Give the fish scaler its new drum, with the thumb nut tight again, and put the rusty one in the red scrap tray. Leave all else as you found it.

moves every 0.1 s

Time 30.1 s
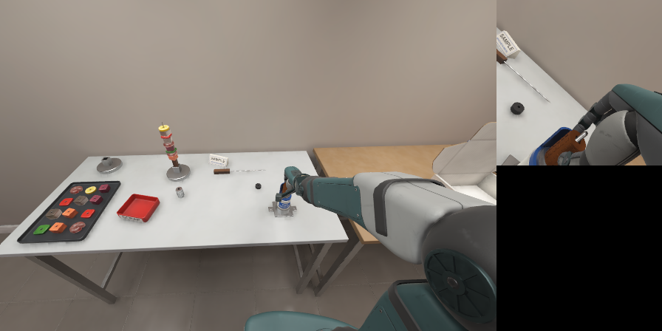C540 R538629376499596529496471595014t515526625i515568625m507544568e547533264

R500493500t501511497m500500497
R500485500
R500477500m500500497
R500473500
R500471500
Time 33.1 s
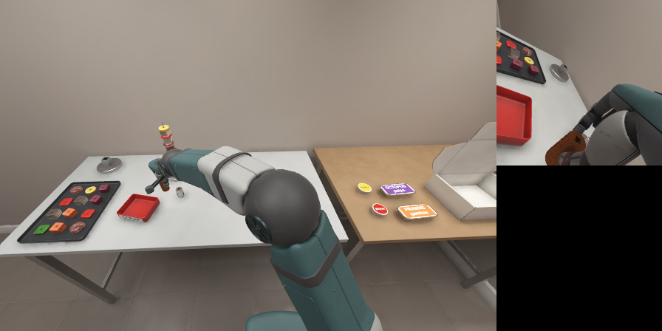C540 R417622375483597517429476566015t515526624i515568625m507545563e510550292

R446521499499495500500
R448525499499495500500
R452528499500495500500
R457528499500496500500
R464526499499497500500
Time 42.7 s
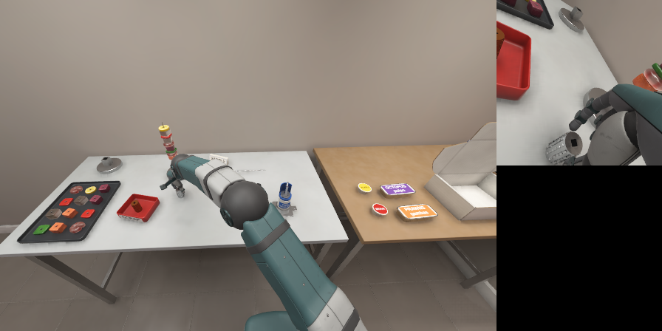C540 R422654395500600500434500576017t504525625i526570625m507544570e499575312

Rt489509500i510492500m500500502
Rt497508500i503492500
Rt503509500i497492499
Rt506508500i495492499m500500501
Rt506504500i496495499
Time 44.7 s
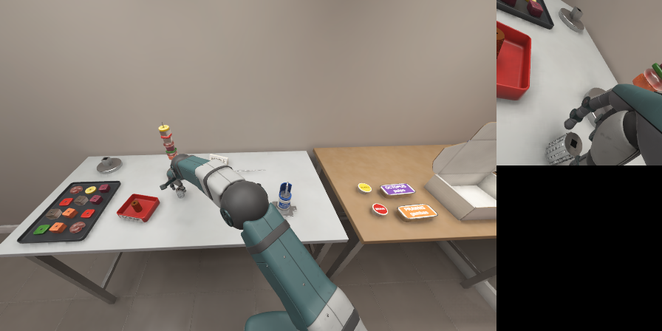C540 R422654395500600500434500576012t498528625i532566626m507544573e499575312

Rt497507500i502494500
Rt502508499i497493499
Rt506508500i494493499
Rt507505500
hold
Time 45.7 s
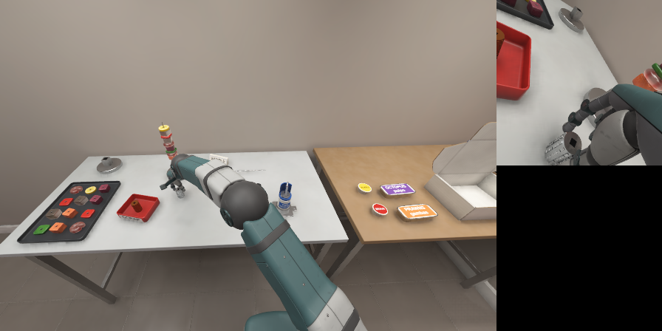C540 R422654395500600500434500576005t501533625i530561626m507544573e499575312

Rt505504500
hold
Rt504506499i498495498
Rt501503500i500498499
Rt497499499i502502499
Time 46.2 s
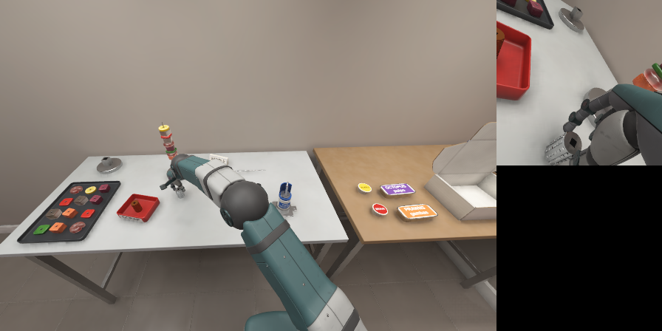C540 R422654395500600500434500576006t501532625i530562626m507544573e499575312

Rt496497500i503504500
Rt500495500i500505500
Rt506493500i494507500
Rt513493500i488507500
Rt514494500i486505500
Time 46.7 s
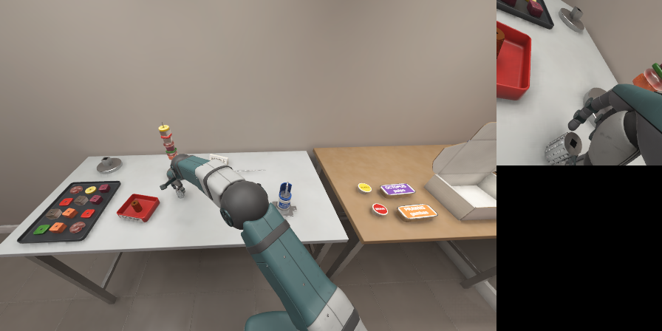C540 R422654395500600500434500576018t508525625i523571625m507544573e499575312

Rt499501500i502499500
Rt501500500i500499500m500500501
Rt504498500i496500500
Rt507503500i492502500
Rt505509500i495498500
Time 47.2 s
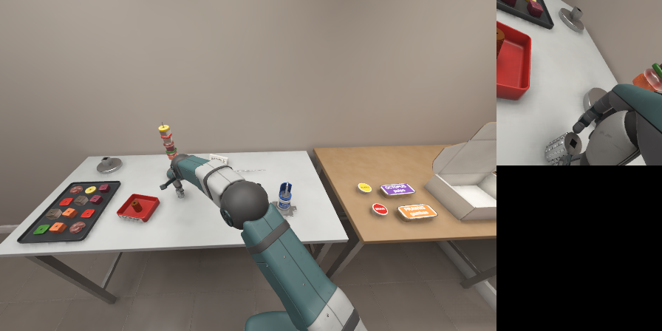C540 R422654395500600500434500576018t514524625i516572626m507544574e499575312

Rt502508500i498495500
Rt501507499i500494499
Rt500504499i500496499
Rt501508497i501493498m499500498
Rt501512497i502489498m500500497
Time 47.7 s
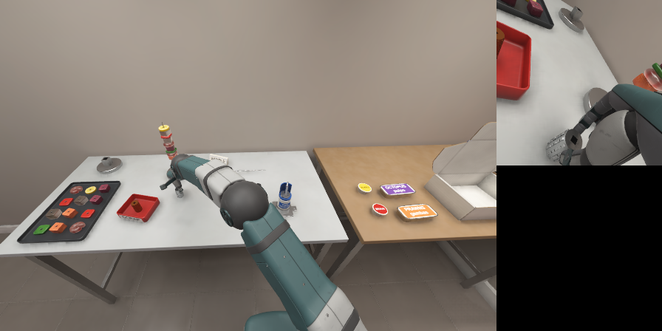C540 R422654395500600500434500576012t515530625i515570625m506544573e499575312

Rt501512496m500500497
Rm500500497
Rt501511497i501489497m500500497
Rm500500497
hold
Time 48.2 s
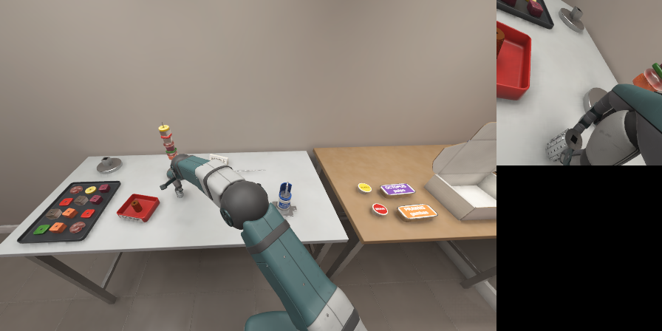C540 R422654395500600500434500576011t515530624i516569625m506544568e499575312

R500494500m500500497
R500486500
R503475499502500501500
R508466498503500503500m500500497
R516462496507501506500
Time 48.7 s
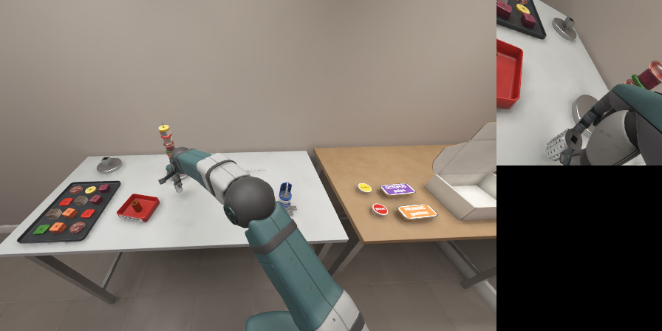C540 R424643395497600503435496576011t515530624i516569625m507544565e501570310

R525463494510502509500
R533465492512503510500m500501499
R538466492512504510500
R543470492510505508500
R547473491507505505500
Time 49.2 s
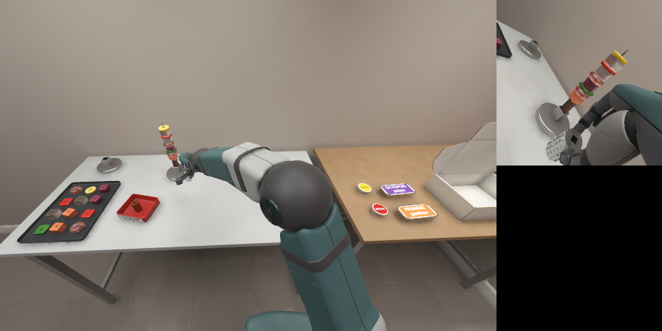C540 R442625392482595524443470576012t515530624i516569625m506545563e517549296

R550477491504506502500
R552480492501507500500
R553483493499507499500
R554484492497508498500
R554484492497508498500
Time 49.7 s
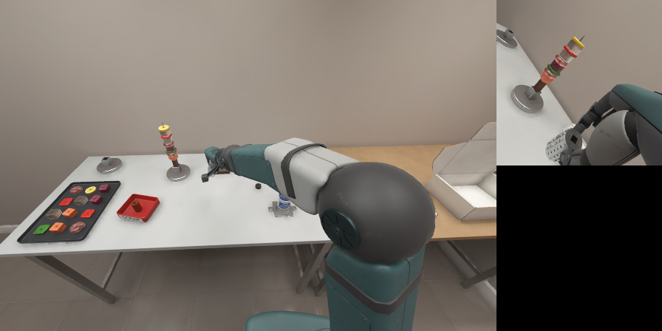C540 R469615387484595527453469583012t515530624i516569625m506545563e532538282

R554484492497508498500
R554484493497509498500
R555484493496509498500
R555484493496510498500
R555484493497510498500
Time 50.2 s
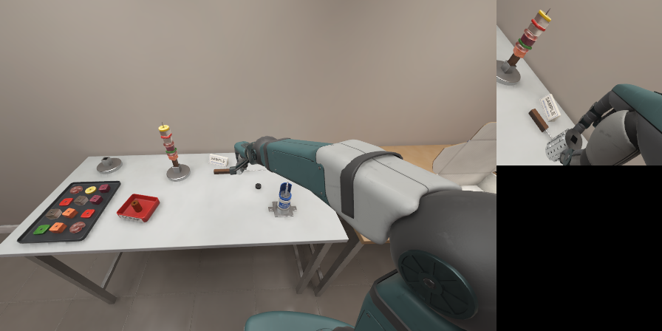C540 R496607382490596525467474591012t515530624i516569625m506545563e543533268

R555485493496510498500
R556487493495511498500
R556491493492512498500
R557495493490512497500
R553499495488511497500
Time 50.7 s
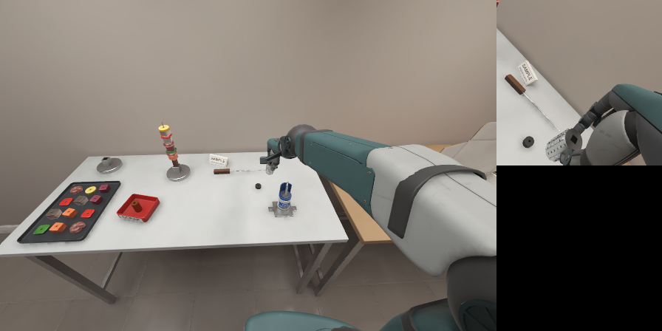C540 R524602378497599514485486598012t515530624i516569625m506545563e547533258

R547502496488510498500
R537507497490508498500
R528511498492506499500
R518513499495504499500
R510514500
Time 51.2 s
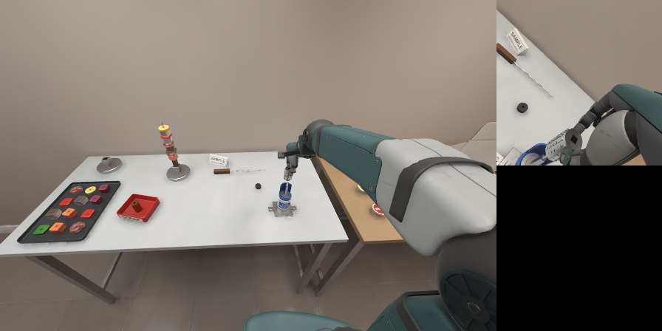C540 R538607376500600501496499600012t515530624i516569625m506545563e547533261

R504510500
hold
R501500500499500500500
hold
hold
Rt500510498i501490498
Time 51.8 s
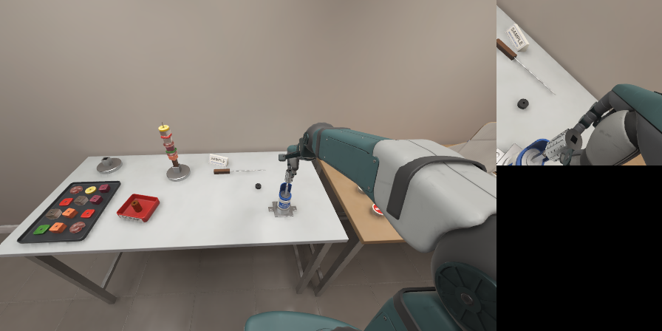C540 R539609376500600500496500600012t515530624i516569625m506545563e547533262

R500501501t500509498i501491498
R500504501t500508498i500492498
R500505501t501507498i501493498
R499505500
R500505500i501493499m500500501
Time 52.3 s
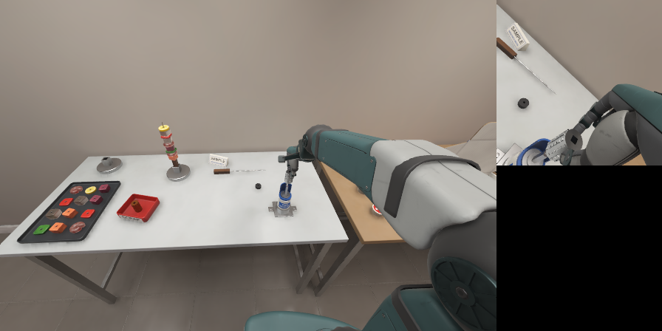C540 R539611376500600500496500600012t514530624i516569625m506545563e547533263

R500505500i501494499
R500505500t500506499i500494499m500500502
R500505500
R500506500
R500506500t501506499
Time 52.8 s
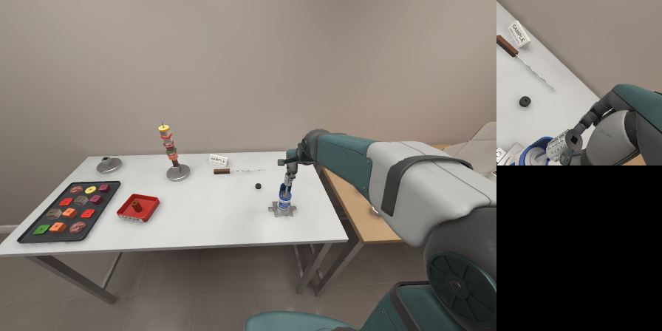C540 R539614376500600500496500600013t514529625i515570625m506545565e547533264

R500505500
R500505500
R500505499m500499501
R500506499
R500505500
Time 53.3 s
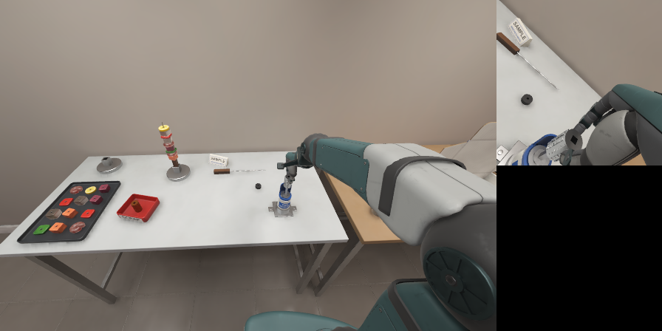C540 R539617376500600500496500600012t514529625i515570625m506544566e547533265

R500505501
R500505500
R500505500
R500505500
R501505500
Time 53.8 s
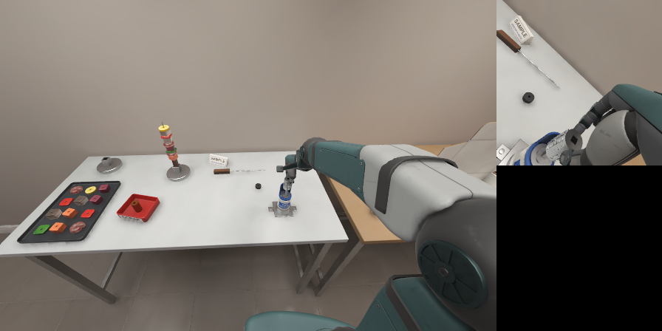C540 R539620376500600500496500600012t514529625i515570625m506544566e547533266

R501505500
R500505500
R500506500
R500506499
R500505500
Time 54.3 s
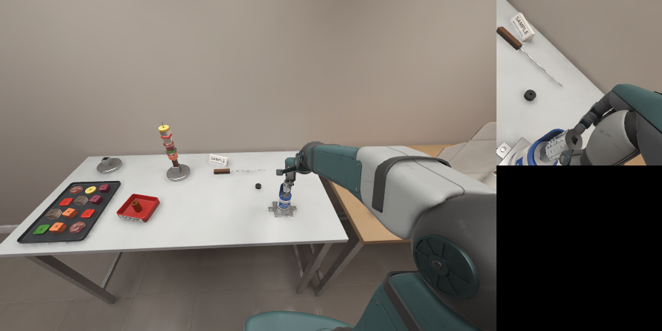C540 R539623376500600500496500600012t515529625i515570625m506544566e547533267

R500505500
R500505500
R500505500
R500505500
R500506500
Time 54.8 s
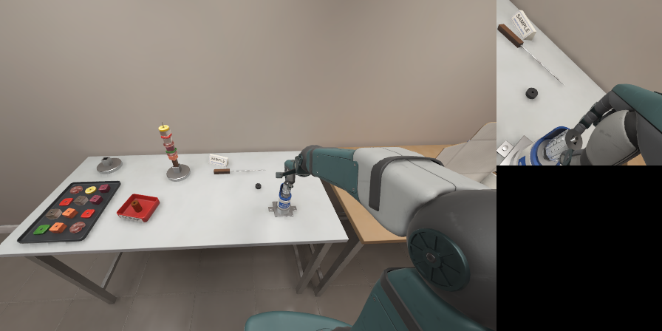C540 R539626376500600500496500600012t515529625i515570625m506544566e547533269

R500505500
R500505500
R500504500
hold
hold
Rt500504499i501496500
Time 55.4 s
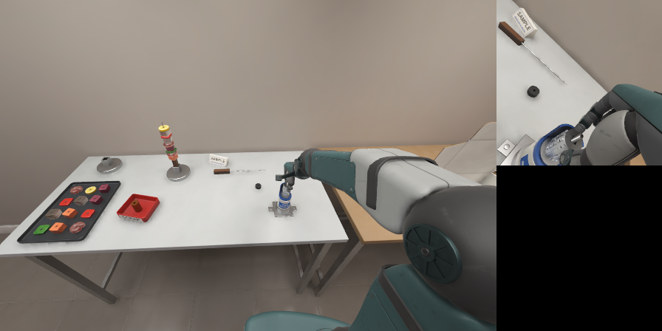C540 R539628376500600500496500600012t515529625i515569625m506544566e547534270

Rt500501500i500499500
Rt500498500i500502500
Rt500496500i500504500
Rt500491500i500508500m500500501
Rt501488499i500512500m500500504
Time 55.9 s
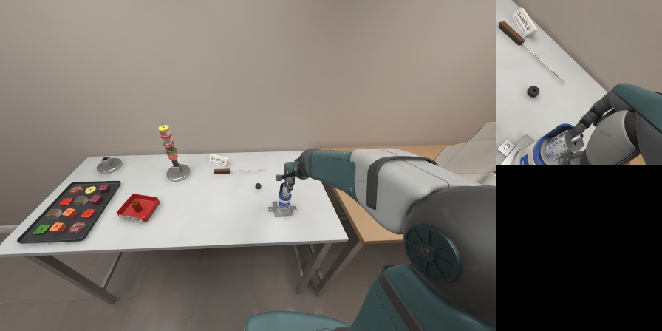C540 R539628376500600500496500600017t514525625i515570625m506544566e547534270

Rt501492499i500514500m500500506
Ri500515500m500500506
Ri500515501
Ri500499500m500500502
Ri500492500m500500501
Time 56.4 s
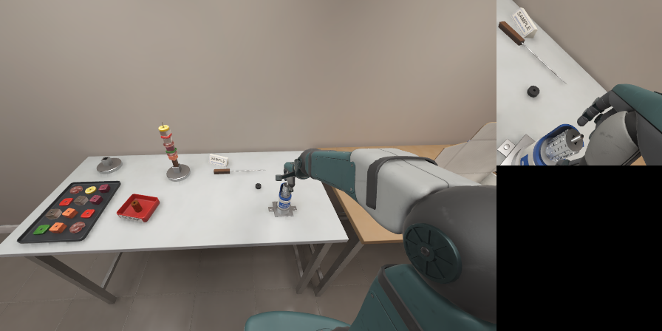C540 R539628376500600500496500600032t515517624i515585625m506544573e547534270

Ri500491500m500500501
hold
hold
R501498500
R501491500
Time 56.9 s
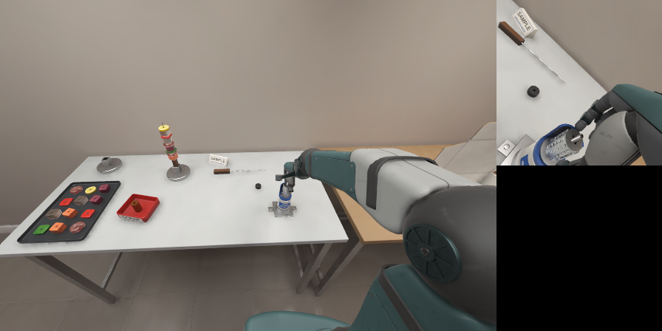C540 R539628376500600500496500600028t515517624i515577625m506544574e547534270

R500483500
R499474500
R495470505502499500500
R486475517506497500500
R477484529509495500500
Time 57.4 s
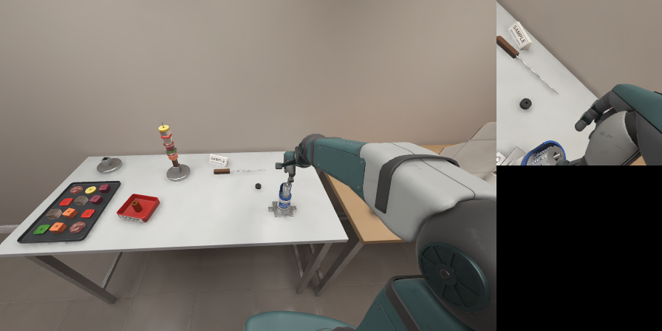C540 R536616379500600504494496600028t515517624i515577625m506544574e547533267

R471493537511494501500
R469499539512494502500
R468503539512495502500
R469508538510495502500
R472519534506496501500
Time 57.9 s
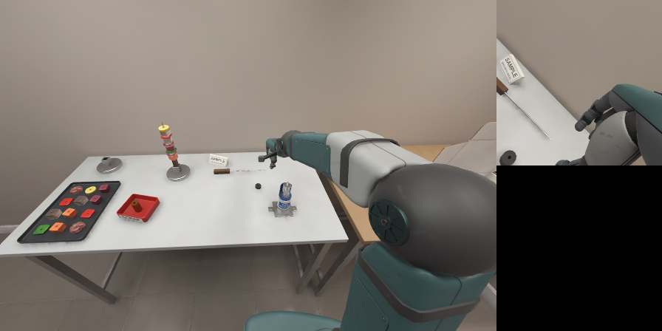C540 R521615400497598522485478596028t515517624i515577625m506544574e544536281

R477531528501497500500
R485542518494498499500
R493549509489499498500
R497550504487500498500
R499546502488500498500
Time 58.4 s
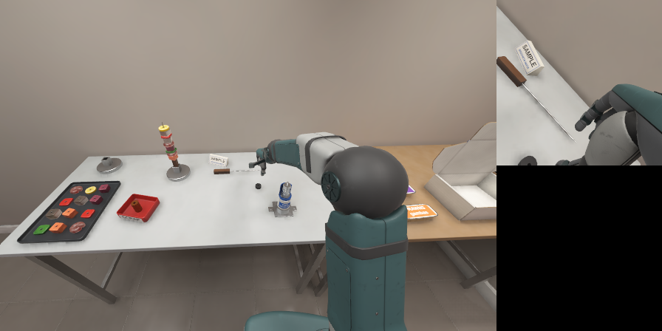C540 R514636408498599510481490598028t515517624i515577625m506544574e539545299

R499539501491500498500
R500531501494500499500
R500522500
R500514500
R500506499
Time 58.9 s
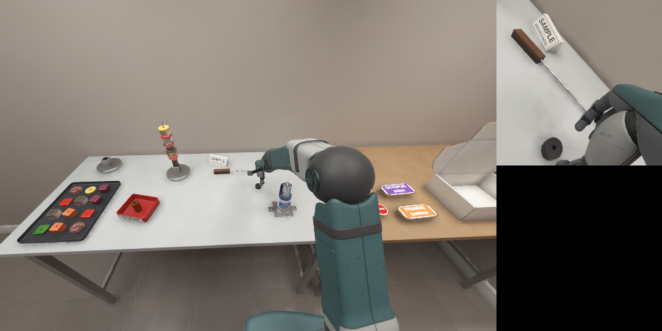C540 R514651408500600500481500598028t515517624i515577625m506544574e537550308

R500502500
hold
hold
R499505501
R497510502500499500500
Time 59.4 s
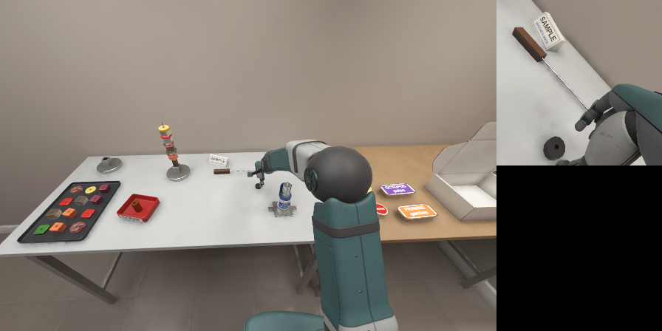C540 R514653408500600500481500598028t515517624i515577625m506544574e537551309

R496515502
R497516502
R499515501
R499512500
R500511499
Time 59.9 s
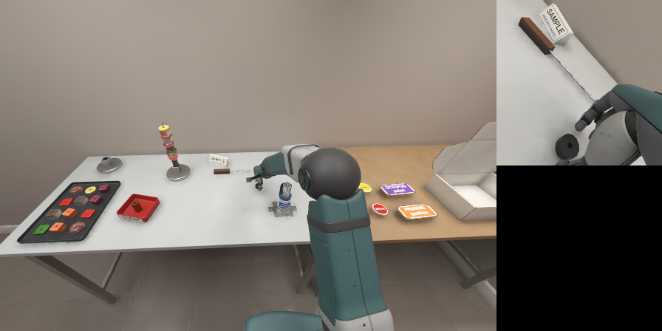C540 R513661409500600500480500598028t515517624i515577625m506544574e536554312

R500509500
hold
R500501500
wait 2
Rt500504500i500496500
hold
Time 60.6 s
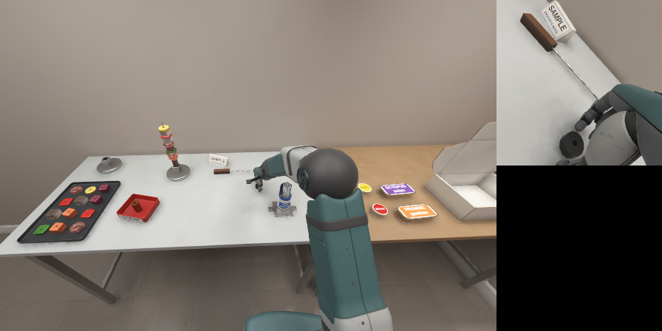C540 R513663409500600500480500598027t515517624i515576625m506544574e536555313

Ri500496500
Rt500503500i500496500
Rt500503500i500496500
Rt500503500i500496500
Rt500503500i500496500
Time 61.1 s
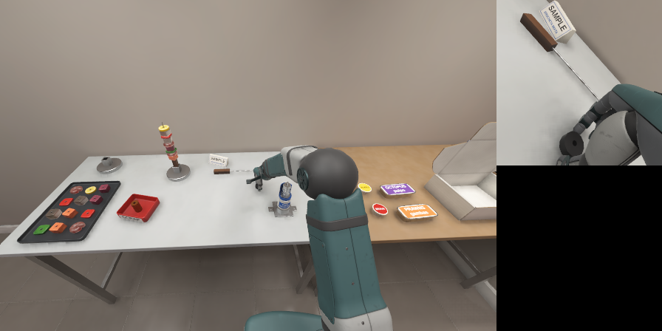C540 R513663409500600500480500598019t515522624i516569625m506544574e536555313

Rt500504500i500496500
Ri500496500
Rt500504500i500496500
Rt500501500i500499500
Rt500504499i500495499m500500499
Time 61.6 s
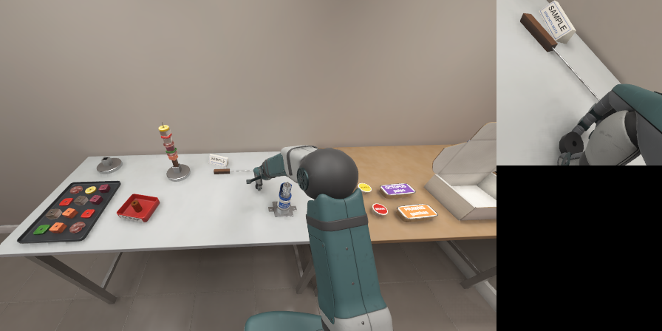C540 R513662409500600500480500598014t515525624i515566626m507544574e536555313

Rt500508498i501491497m500500497
Rt500509498i501490497
Rt501511498i502490497m500500497
Ri501491498m500500497
Rm500500497
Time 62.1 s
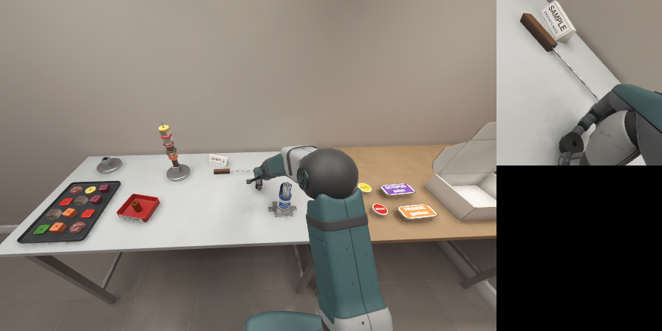C540 R513663409500600500480500598013t515526624i516564625m507544570e536555313

Rm500500497
hold
R500499500m500500497
R500493500
R500484500m500500497
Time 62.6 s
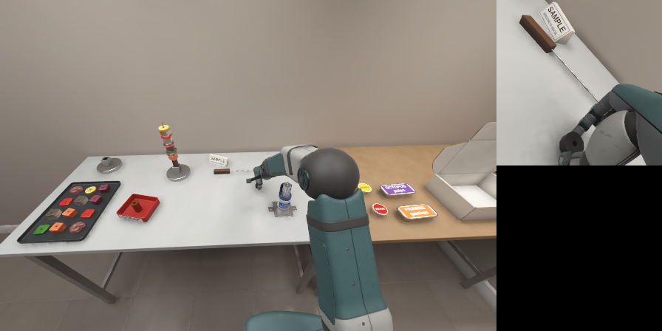C540 R513661409500600500480500598013t515527624i515565625m507544565e536555313

R500474500502500500500
R500466499504500501500
R501458498506500501500i502490497m500501498
R501451498509500502500
R501448498511500502500
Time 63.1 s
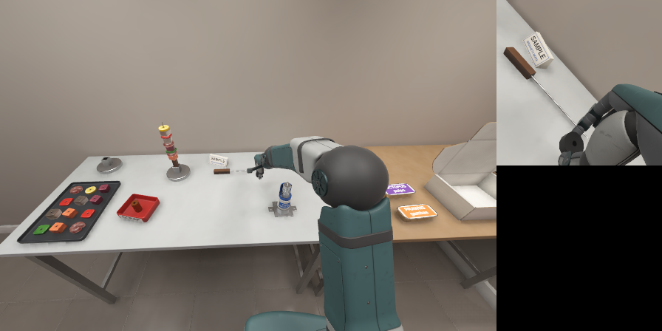C540 R513640409498599512480488597013t515527624i516565625m507545563e538547303

R500447498511500502500
R502448496510500502500
R505450492509501502500
R514458483504502501500
R522468473499503500500
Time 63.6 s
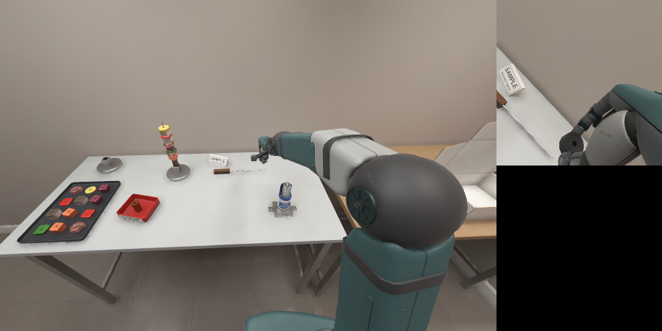C540 R517615404495597525483475595013t515527624i516565625m507545562e542538286

R528483466494504499500
R532494462490505498500
R532500462487505498500
R531502464487506499500
R528504468489505499500
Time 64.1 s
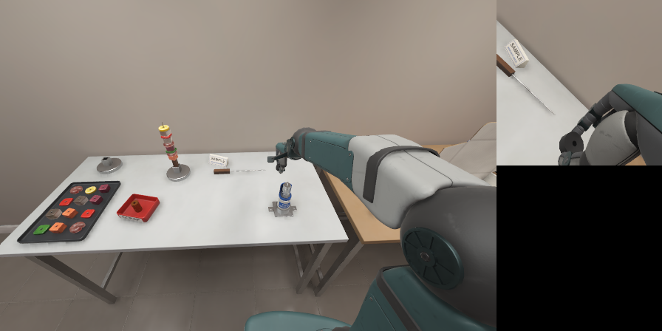C540 R532612384499600508492492599013t515527624i516565625m507545562e546534270

R524505474491504499500
R517508483494503499500
R510511491496502500500
R505512496
R503511498
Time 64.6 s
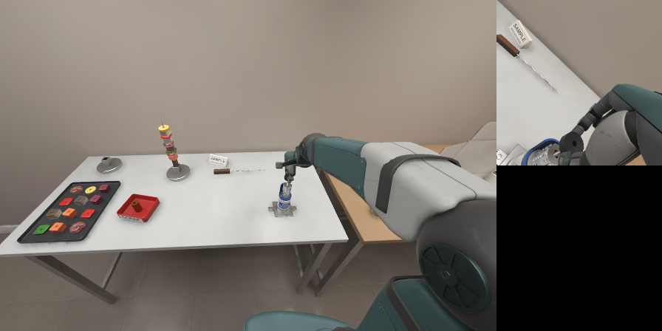C540 R538617377500600501496499600013t515527624i516565625m507545562e547533266

R502507499499500500500
hold
hold
hold
R500501500
R500503501
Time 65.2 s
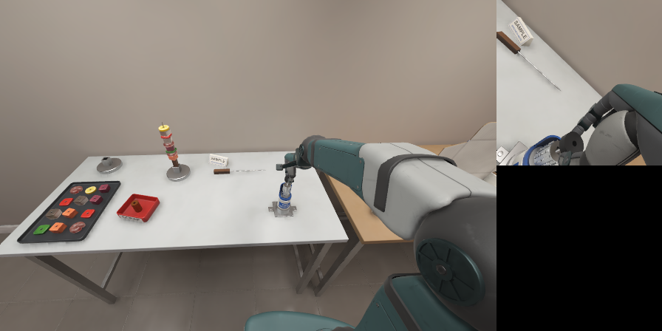C540 R538619377500600500496500600013t515527624i516565625m507545562e547533267

R500505501
R500506500
R500506500
R500505500
R500505500
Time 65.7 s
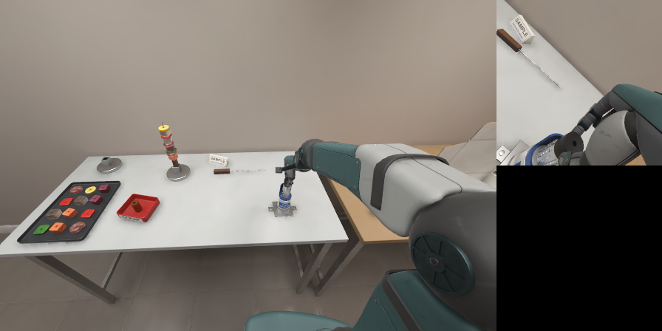C540 R538622377500600500496500600013t515527624i516565625m507545562e547533268

R500506500t503510498i501491498
R500505500
hold
hold
R500502498504500500500t501508498i500493498
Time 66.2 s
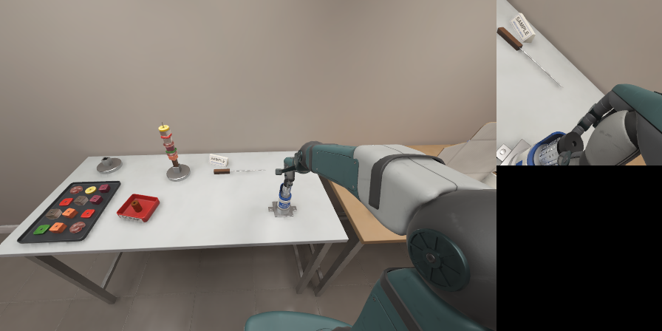C540 R538623377500600500496500600013t516526624i516565625m507545562e547533269

R500503496507500500500t500503499i500498499
R500503495508500500500t500499500i500501500
R501504495508500500500t500495500i501502500
R501504495508500500500t500493501i501503500
R500504495508500501500t500484500i501516499m500499505
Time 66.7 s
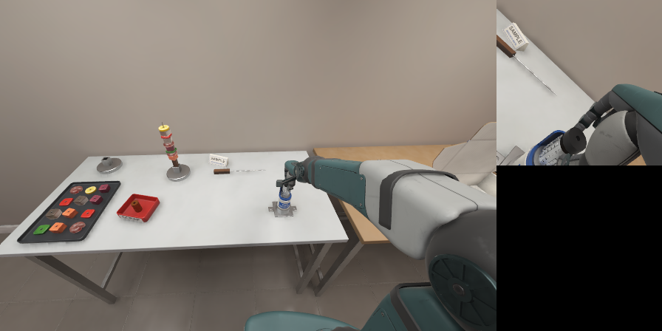C540 R538624376500599515495485599021t516522624i516572626m507545562e547533263

R500504495508500501500t500484500i500520499m500499506
R500504496508500500500i500516499m500500506
R501503496507500500500i499505500m499500506
R501503496507500500500i500498500m499500506
R500503496508500501500
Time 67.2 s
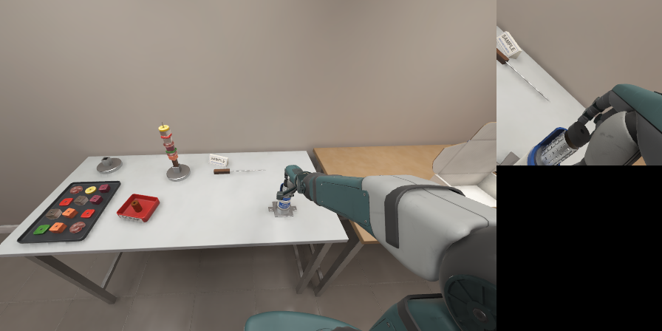C540 R538626374499596529496471596043t516508624i515587625m506544573e547533260

R501503496508500501500i500498500
R505502490505501500500
R509501484502502500500
R508500482500502500500
R505500481499501500500i500494501
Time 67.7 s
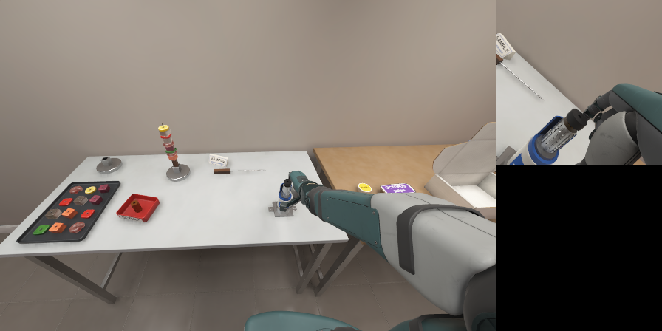C540 R541627368499594534498466594047t516507624i514595624m506544574e547533254

R498498474496499500500i501489501
R489497471495497500500i503486502
R478498491499494500500i504488501
R474501516504493499500i503494501
R487503527504496500500i500502500
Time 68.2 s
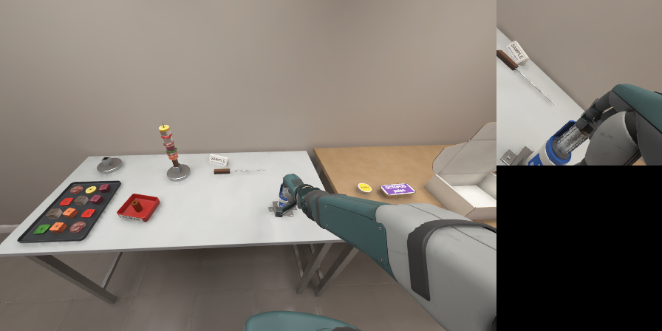C540 R535627365498594533492467594040t516507624i516581626m506544574e548533250

R501501522502501500500
R510499513501503500500i499505499
R514500507500504500500i498506499
R516499500500504501500i497505499
R516498494500504501500
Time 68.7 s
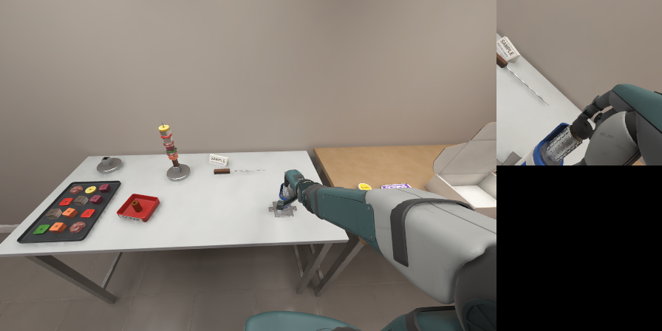C540 R539627370499594534496466594045t516508624i517592625m506544574e547533256

R513499488500503500500i496496500
R508499483i497492501
R499498474497500500500i499488501
R490498471495497500500i502485502
R479499490499495500500i503486501
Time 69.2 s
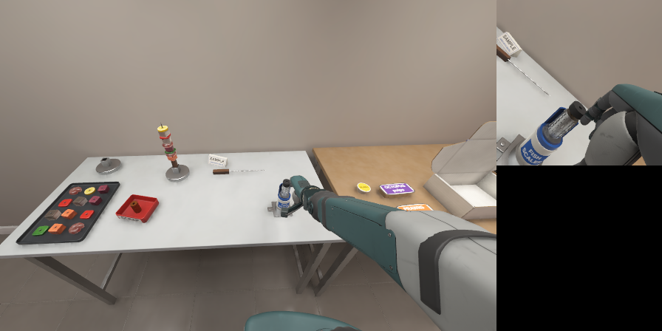C540 R539627361498595530497470595043t516507624i513586625m506544574e547533248

R472502513504493499500i504487501
R486503526504496500500i502500500
R502501522502500500500i501504500
R510499513501503500500i499507500
R514499507500504500500i498509500
